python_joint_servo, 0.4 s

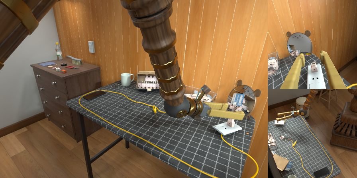R joints -44 43 107 -142 47 -19, 907 662 120, 92 26 -30, 28 -96 1, 60. Camera 411 52 520, 8 91 -40, 100 -9 -2
arm.servo_j([-0.771, 0.758, 1.869, -2.487, 0.828, -0.328])
arm.gripper.move(0.060)

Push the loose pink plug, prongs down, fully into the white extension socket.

arm.servo_j([-0.764, 0.625, 1.822, -2.113, 0.478, -0.711])
